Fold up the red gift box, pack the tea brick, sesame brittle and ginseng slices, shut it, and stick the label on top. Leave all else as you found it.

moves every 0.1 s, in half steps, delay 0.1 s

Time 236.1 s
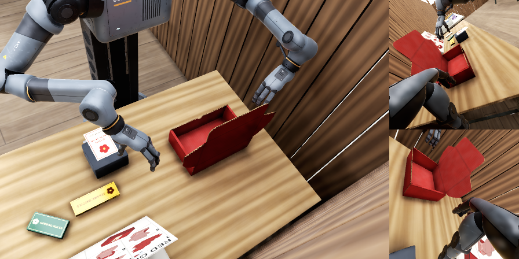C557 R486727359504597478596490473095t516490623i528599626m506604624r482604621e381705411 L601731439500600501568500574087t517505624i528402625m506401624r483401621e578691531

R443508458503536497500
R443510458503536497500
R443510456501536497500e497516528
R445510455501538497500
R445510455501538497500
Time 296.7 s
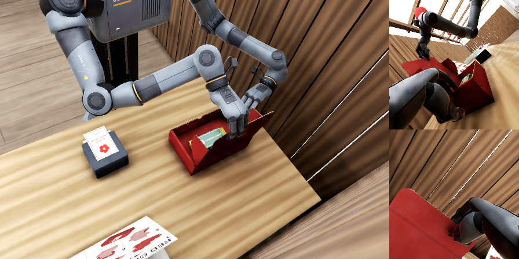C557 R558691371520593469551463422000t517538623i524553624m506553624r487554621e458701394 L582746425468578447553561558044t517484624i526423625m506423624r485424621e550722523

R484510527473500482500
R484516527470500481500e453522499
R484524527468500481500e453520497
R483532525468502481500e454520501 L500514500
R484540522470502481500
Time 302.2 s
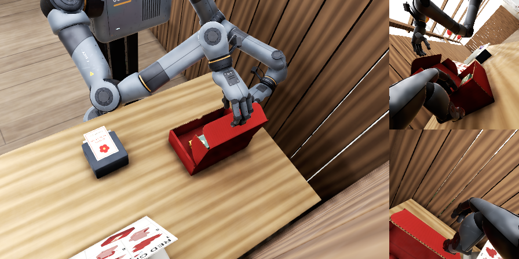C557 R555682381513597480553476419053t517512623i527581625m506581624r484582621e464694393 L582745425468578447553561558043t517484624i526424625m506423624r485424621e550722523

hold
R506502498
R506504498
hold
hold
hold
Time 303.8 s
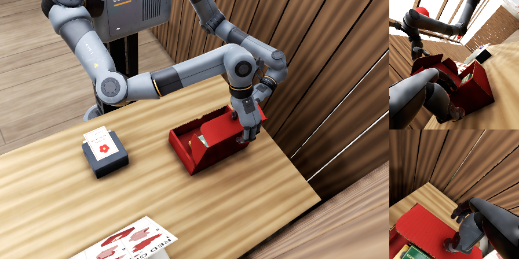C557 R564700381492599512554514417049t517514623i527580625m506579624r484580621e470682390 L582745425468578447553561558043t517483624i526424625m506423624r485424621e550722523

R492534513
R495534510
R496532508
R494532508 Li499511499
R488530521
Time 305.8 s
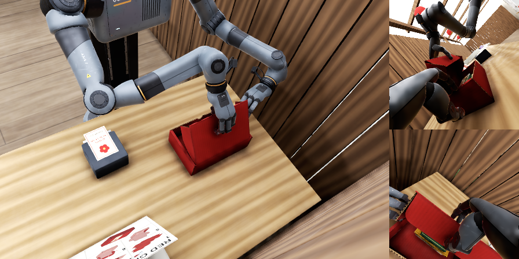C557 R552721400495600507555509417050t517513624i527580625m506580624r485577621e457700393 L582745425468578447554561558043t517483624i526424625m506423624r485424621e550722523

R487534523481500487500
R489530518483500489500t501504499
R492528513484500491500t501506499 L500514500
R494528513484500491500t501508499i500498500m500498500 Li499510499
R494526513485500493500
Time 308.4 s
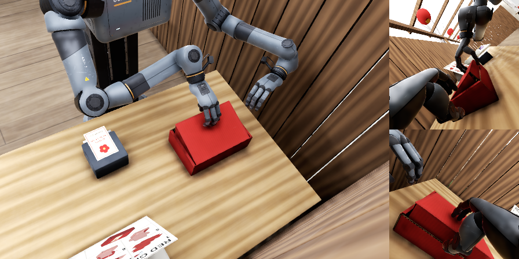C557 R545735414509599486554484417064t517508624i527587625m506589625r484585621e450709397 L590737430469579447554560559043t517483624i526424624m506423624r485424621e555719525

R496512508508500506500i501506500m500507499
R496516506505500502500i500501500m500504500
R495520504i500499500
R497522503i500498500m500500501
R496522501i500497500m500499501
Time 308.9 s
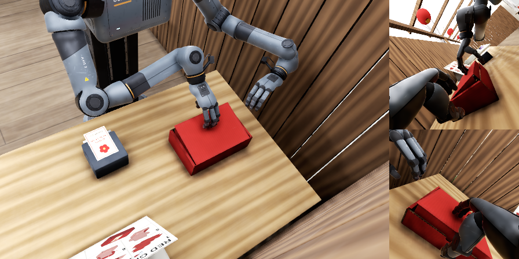C557 R544738416506599491554490417080t516500623i528595625m506598624r483593621e449710398 L590737431469579447554560559043t517483624i526424624m506423624r485424621e555719525

R498520501m500498501
R498518501m500497500
R498516501m500496500
R498512501
R500510500m500496500
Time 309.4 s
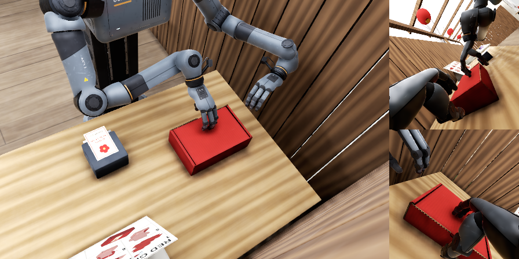C557 R544742416506599491554489417078t516500623i528593625m506597624r483593621e448711399 L590737431469579447554560559043t517483624i526424624m506423624r485424621e555719525

R500512500m500495501
Rm500494501
R498512501
Rm500493501 L502502499
hold
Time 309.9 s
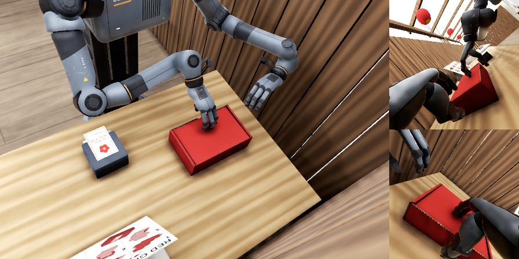C557 R544743416507599489554487417078t516500623i528593625m506597624r483593621e447711399 L590737431469579447554560558043t517483624i526424624m506423624r485424621e555719525

Rm500492501
R500500500
R500464500m500491501e512490492
R500438500m500492501e518484490
R500452500m500500501
Rm500503500
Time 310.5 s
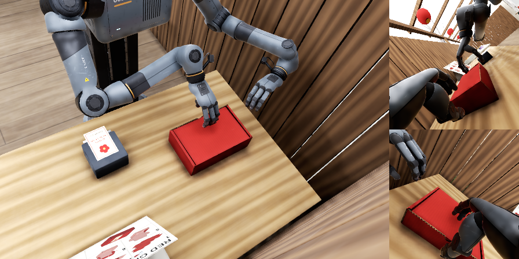C557 R544734416506599491554489417074t516500623i528593625m506589625r483593621e450709397 L590737431469579447554560559043t517483624i526424624m506423624r485424621e555719525

Rm500504499
R500500500
hold
hold
R499498503
R497496503
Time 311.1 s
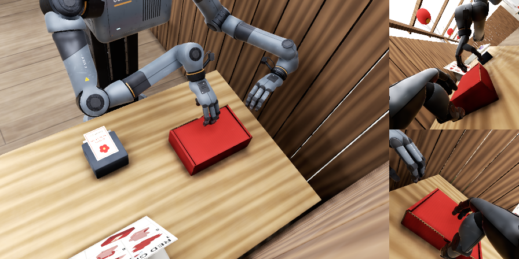C557 R544734416505599491554490417076t516500623i528593625m506593624r483593621e450709398 L590737431469579447554560559043t517483624i526424624m506423624r485424621e555719525

hold
hold
hold
B496500497
B485500489
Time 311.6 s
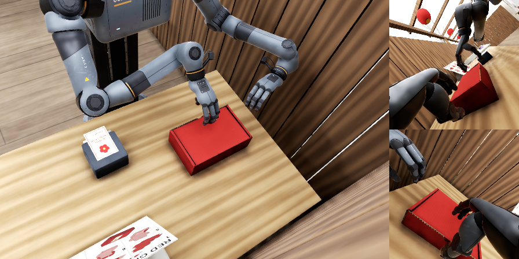C557 R543734417505599491554490417076t516500623i528593625m506593624r483593621e450709398 L590737431469579447554560559043t517483624i526424624m506423624r485424621e555719525

B469501477
R493496504 L493494504 B455501466
B447502460
B445502459
B450502462
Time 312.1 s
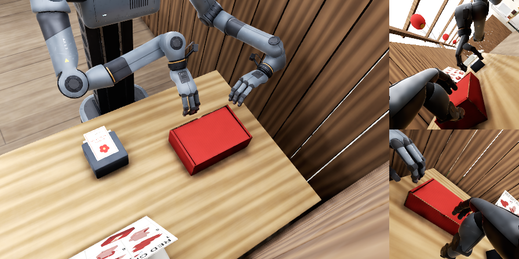C557 R520733427505599490544489411076t516500623i528593625m506593624r483593621e426709419 L569736436463579451561560552043t517483624i526424624m506423624r485424621e546719534

B460501472
B475501483
R505502496 L504504499
hold
hold
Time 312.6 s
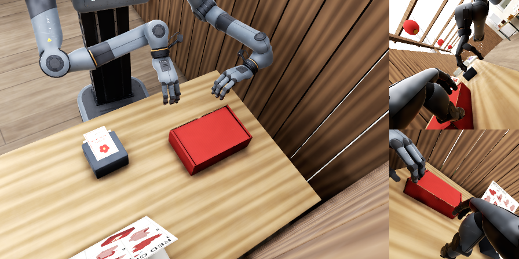C557 R510733434504599490538489408076t516500623i528593625m506593624r483593621e415709431 L559736439461579453564560548043t517483624i526424624m506423624r485424621e541719538

L501500497
hold
hold
hold
hold
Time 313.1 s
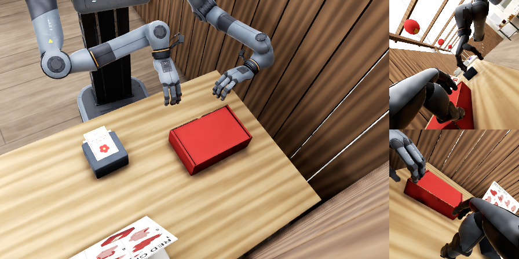C557 R511734433504599490539490408076t516500623i528593625m506593624r483593621e416709431 L559736439461579453564560548043t517483624i526424624m506423624r485424621e542719538

R463506483490496495500t500505500i500496500m500496500r500497500
R423510467480494490500t500510500i499490500m500490500r501491500
R402512460477494487500t500513500i499488500m500488500r501489500e375486479
R404512459478492486500t500512500i499488500m500488500r501489500e372474484
R407516458477492489500t501500500i500498500m500497500e372466495
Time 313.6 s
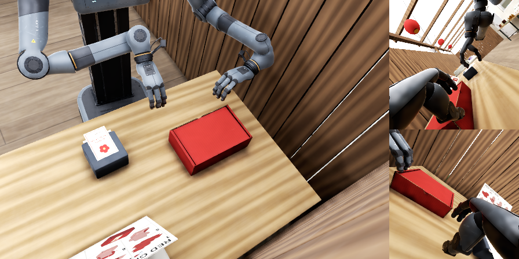C557 R496736426512597477541474413055t517511623i527582625m506582624r484583621e399708428 L559737439460579453564560548043t517483624i526424624m506423624r485424621e542719538

R410516459477494489500t501506500i500496500m500499500r501494500e375458505
R408514460477494489500t501500500m500498500r500498500e379448512
R405514458477492489500t500504500i500495500m500495500r500497500e384440520
R408514460477492487500t499504500e395436527
R408516460477492487500t500510499i500495499m500498500e408430529
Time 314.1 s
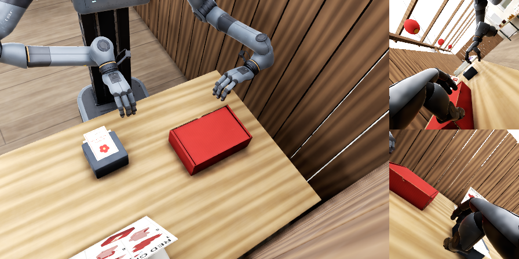C557 R472739414525588459543452423044t517516624i526575625m506576624r485576621e365696429 L559737439460579453564560548043t517483624i526424624m506423624r485424621e542719538

R407516458477492489500t500501500i500499500m500499500e420426532
R409516457477492489500t500503500i500498500m500498500e438430530
R408516460479492488500t500498500i500502500m500499500e452436527
R413518462479494488500i500501500e463448521
R447510474487496492500
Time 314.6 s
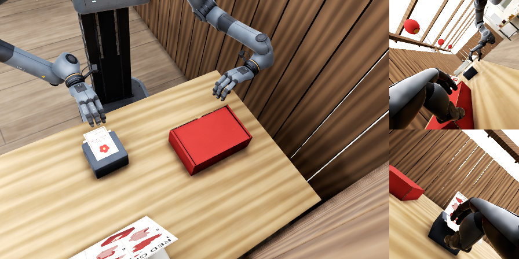C557 R445743401539572443541431440037t517520623i526574624m506574624r485575621e344675438 L559737439460579453564560548043t517483624i526424624m506423624r485424621e542719538

R482504491
hold
hold
hold
hold
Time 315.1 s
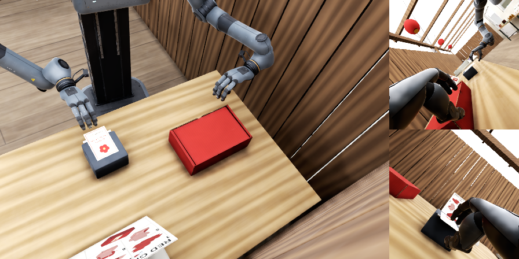C557 R443744400540571442540429442038t517520623i526574624m506574624r485575621e343673439 L559737439460579453564560548043t517483624i526424624m506423624r485424621e542719538

R514506478t500504500i500496500m500496500r500494500
R528514459
R531514454i500496500m500496500r501494500
R525508462t500503500i500496500m500496500r501494500
R514502478t500503500i500496500m500496500r501494500
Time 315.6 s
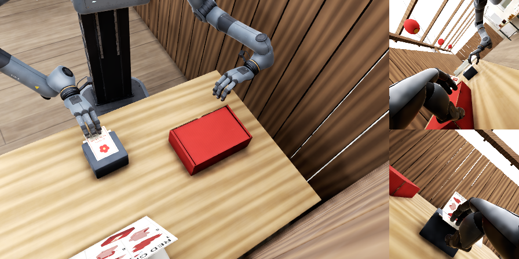C557 R449746392540571442540429442030t517523623i526570624m506570624r485569621e346677436 L560737439460579453564560548043t517483624i526424624m506423624r485424621e542719538

Rt500503500i500496500m500496500r501494500
Rt500503500i500496500m500501500r501494500
R499500498t500503500i500496500m500501500r501494500
R499500498t500503500i500501500r500499499
R500500500t500504500
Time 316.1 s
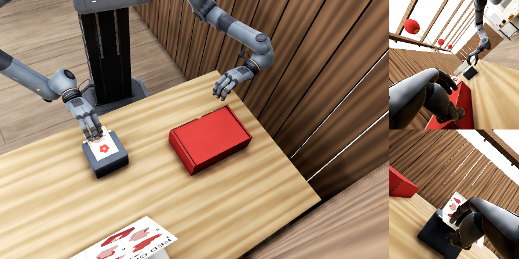C557 R450746390540571442540429442022t517528623i525566625m506569625r486562621e348678435 L559737439460579453564560548043t517483624i526424624m506423624r485424621e542719538

R498500501i500502500
R498498501t500504500
R500496500t500503500
Rt500503500
R500496500t499503500
Rt499503500
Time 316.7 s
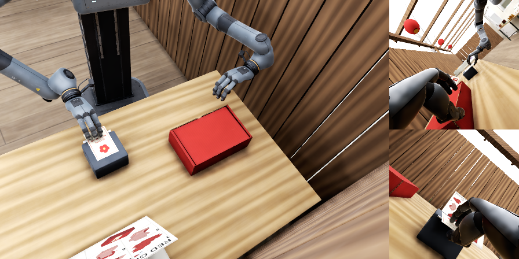C557 R450745390540571442540429442018t517533623i525567625m506569625r486562621e347678435 L559737439460579453564560548043t517483624i526424624m506423624r485424621e542719538

R500498500t500503500
R500498500t500503500
Rt500503500
R500498500t500503500
R499492503t500503500
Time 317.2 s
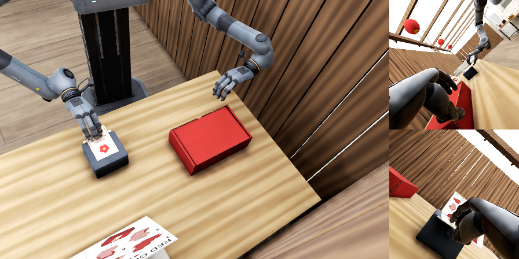C557 R450745390540571442540429442013t517538623i525567625m506569625r486562621e347678435 L559737439460579453564560548043t517483624i526424624m506423624r485424621e542719538

R496484508t500503500
R493474511t500503500
R491464511t500502499i500498500m500498500
R494454513t501510496i499492498m500495499r500499500
R493446511t500501500i500495500m500495500r500496500e487458506
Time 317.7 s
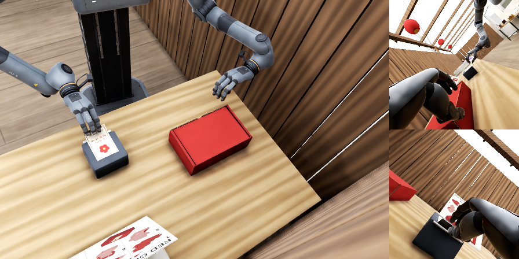C557 R448738393540571442540429442008t517542623i525566625m506568625r486562621e344672437 L559737439460579453564560548043t517483624i526424624m506423624r485424621e542719538

R494438508i500496500m500495500e487446505
R498432505i500498501m500496500r500496500
R503430501i500496500m500495500r500496500
R503434497i500496500m500495500r500496500
R503460497i500495500m500495500r500495500
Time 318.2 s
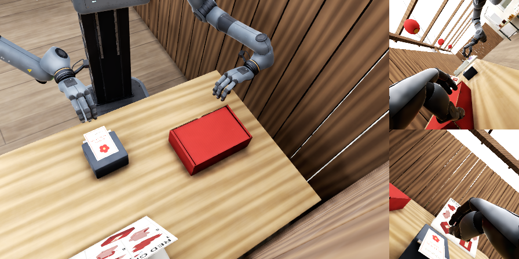C557 R447721394540571442540429441000t517543623i525558625m506560624r487556621e341658439 L559737439460579453564560548043t517483624i526424624m506423624r485424621e542719538

R502486499i500496500m500495500
Ri500495500m500495500
Rm500495500r500499500
R498504501t501504499i500497499m500500499
R494524506t500499500i500504500m500506500r500505501
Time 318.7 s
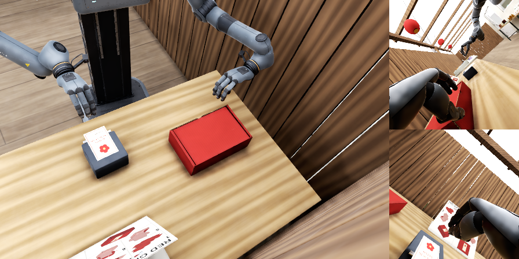C557 R448717394540571442540429442000t517541624i524554625m506552625r487552621e341657440 L559737439460579453564560548043t517483624i526424624m506423624r485424621e542719538

R491544511t500488500i501512500m500512500r499514501
R489554512500502500500t500482500i501516500m500515500r498518501
R489556512t500482500i501514500m500512500r499512499
R492558509m500509500r499508499
R496558506
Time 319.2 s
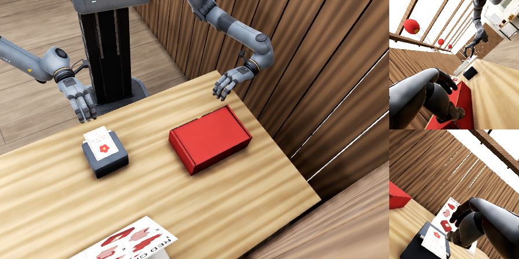C557 R445730396540571441539429441029t517525624i526570625m506569624r485569621e342666439 L559737439460579453564560548043t517483624i526424624m506423624r485424621e542719538

R499558503r500503500
R500556500i500501500e514536491
R504544492
R510528486
R513516481
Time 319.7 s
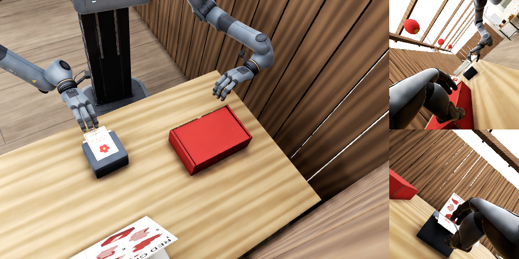C557 R445743396540571441539429441034t516522623i526572625m506573624r485572621e344674437 L559737439460579453564560548043t517483624i526424624m506423624r485424621e542719538

R515506476
R515500476
R512498479
R507500489
R503500497
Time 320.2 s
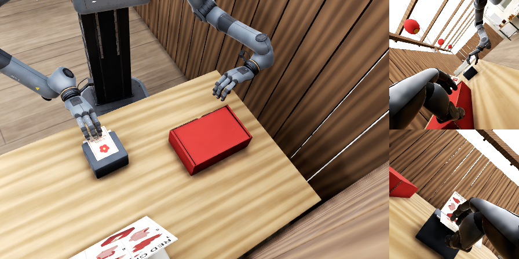C557 R449745390540571441540429441035t516521623i526572625m506573624r485572621e347677435 L559737439460579453564560548043t517483624i526424624m506423624r485424621e542719538

hold
hold
R501498502t500505500i499494500m500495500r500495500
R499496504
Rt500505500i499494500m500495500r500495500
Rt500504500i499494499m500495500r500495500
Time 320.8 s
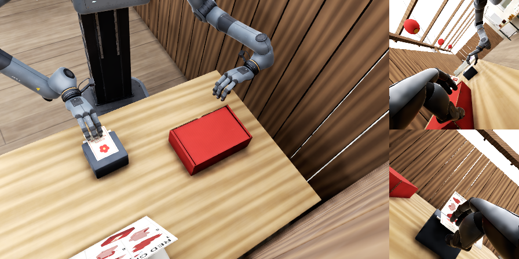C557 R449744390540571441540429441026t517526623i525567625m506568624r486568621e347677435 L559737439460579453564560548043t517483624i526424624m506423624r485424621e542719538

R500498500t500504500i499494500m500495500r500495500
Ri499494500m500495500r500495500
R500498500t500504500i500495500m500495500r500495500
R500498500t500504500i499494500m500495500r500495500
R500498500t500504500i499494500m500495500r500495500
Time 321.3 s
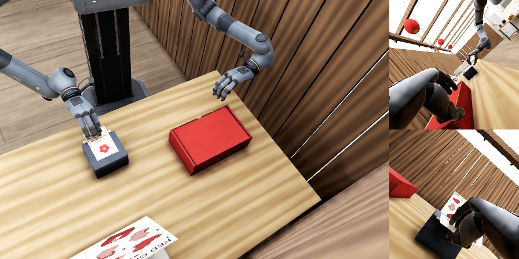C557 R449744390540571441540429441013t517531624i525559625m506561624r486561621e347677435 L559737439460579453564560548043t517483624i526424624m506423624r485424621e542719538

Rt500505500i499494500m500495500r500495500
Rt500505500i500499499m500495500r500495500
Rt500506500m500495500r500495500
Rt501506498i499493498m500498499r501493500
Rt501507497i499492498
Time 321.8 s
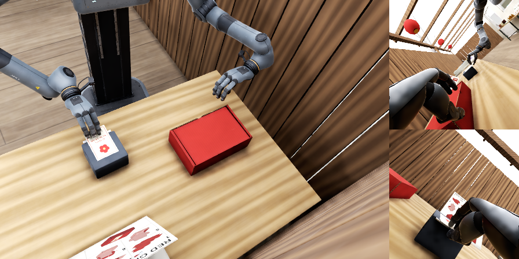C557 R449743391540570441539429442005t516535624i524556625m506556626r487553621e347677436 L559737439460579453564560548043t517483624i526424624m506423624r485424621e542719538

Rr500498499
Ri500495498r500497499
hold
Rt501507498i500494498r500498499
R500504500500500500500r500497499
